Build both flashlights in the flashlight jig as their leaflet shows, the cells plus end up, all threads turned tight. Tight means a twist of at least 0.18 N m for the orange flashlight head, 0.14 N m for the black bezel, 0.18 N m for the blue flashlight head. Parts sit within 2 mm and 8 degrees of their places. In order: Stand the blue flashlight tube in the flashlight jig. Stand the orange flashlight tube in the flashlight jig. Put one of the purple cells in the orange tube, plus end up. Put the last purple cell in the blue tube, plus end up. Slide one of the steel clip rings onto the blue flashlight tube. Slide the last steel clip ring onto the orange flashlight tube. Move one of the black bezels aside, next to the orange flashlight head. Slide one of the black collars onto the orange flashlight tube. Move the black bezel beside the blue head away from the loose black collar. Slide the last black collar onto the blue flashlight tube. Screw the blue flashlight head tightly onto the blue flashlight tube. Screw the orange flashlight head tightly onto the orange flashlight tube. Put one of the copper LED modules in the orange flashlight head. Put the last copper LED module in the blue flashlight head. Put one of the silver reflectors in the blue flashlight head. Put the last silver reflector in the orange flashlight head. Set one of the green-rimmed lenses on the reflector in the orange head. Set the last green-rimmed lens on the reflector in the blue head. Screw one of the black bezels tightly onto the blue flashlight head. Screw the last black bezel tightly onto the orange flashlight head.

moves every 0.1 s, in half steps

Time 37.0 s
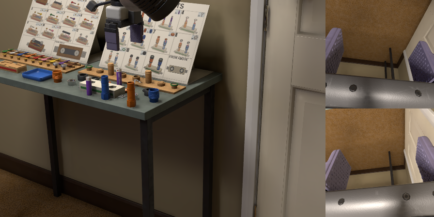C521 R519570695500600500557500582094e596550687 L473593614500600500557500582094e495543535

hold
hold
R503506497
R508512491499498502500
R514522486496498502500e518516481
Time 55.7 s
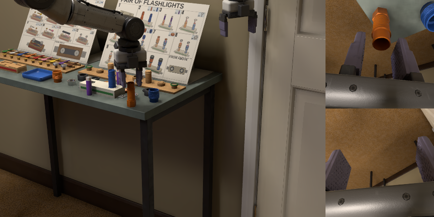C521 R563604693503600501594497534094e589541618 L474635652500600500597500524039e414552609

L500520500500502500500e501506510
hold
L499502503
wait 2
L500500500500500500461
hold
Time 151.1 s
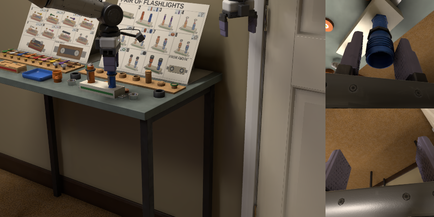C521 R563604694503600501594497534094e589541618 L456630682499600500501500400045e395547641

L500500500500390500500
L502500499500390500500
L502500499500390500500
L499500498501390502500
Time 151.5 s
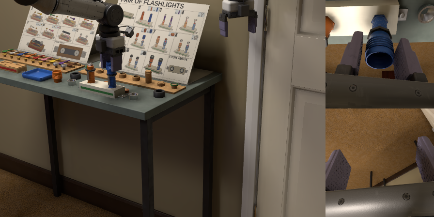C521 R563604693503600501594497534094e589541618 L456630682500600499575500434045e402551629

L500500500501390502500
L500500500500390500500
L500500500500390500500
L500500500501390502500e559516454
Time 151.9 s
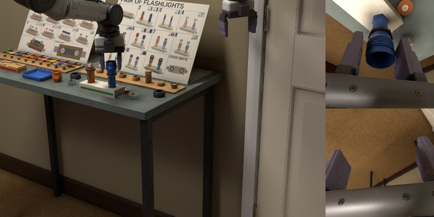C521 R563604693503600501594497534094e589541618 L455630682500600499599500511045e413555618

L503500501501392502500
L503500501502390499500
L502500499502390499500
L500500500501390502500
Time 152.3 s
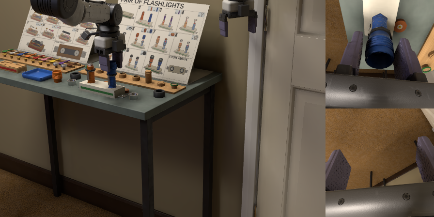C521 R563604693503600501594497534094e589541618 L456630682501600500559500581045e430558609

L501500502501392502500e594508473
L503500501500392500500
L500500500500390500500
L502500499500390500500e610496495
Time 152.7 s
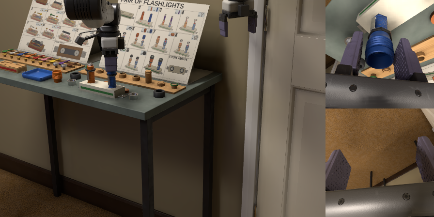C521 R563604693503600501594497534094e589541618 L455630682501600500481500598045e452560604

L503500501501390502500
L501500502501416502500
L503500501500460500500
L498498501501490502500
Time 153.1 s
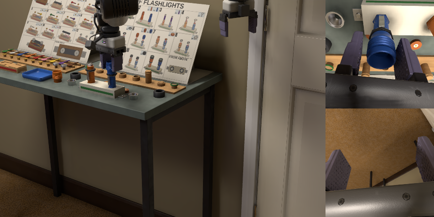C521 R563604693503600501594497534094e589541618 L456630682501600500429501570045e470558606

hold
hold
L501500502500502500460
L499500503500502500460
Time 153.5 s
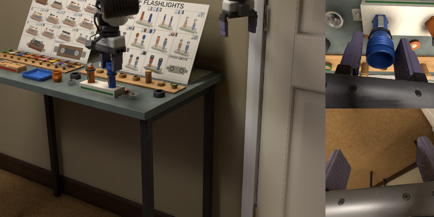C521 R563604693503600501594497534094e589541618 L456630682500600500429500570045e470558606

L500500500500500500460
hold
L500500500500500500460
L500500500500500500465
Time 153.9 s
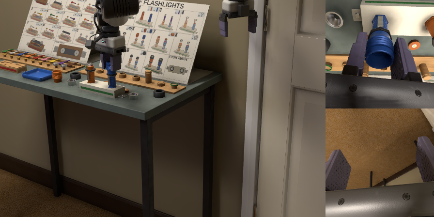C521 R563604693503600501594497534094e589541618 L456630682500600500429500570035e470558606

hold
hold
L501500502500526500500e467504494
L499500503500570500500
L498500501500600500500
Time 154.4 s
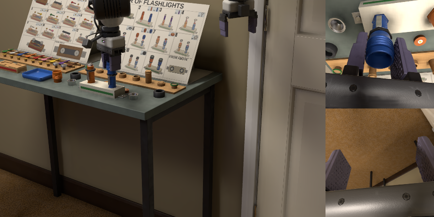C521 R563604693503600501594497534094e589541618 L456630682500600500447500585034e462559605

L498500501500608500500e387504500
L498500501500610500500
L498500501500610500500
L500500500500610500500
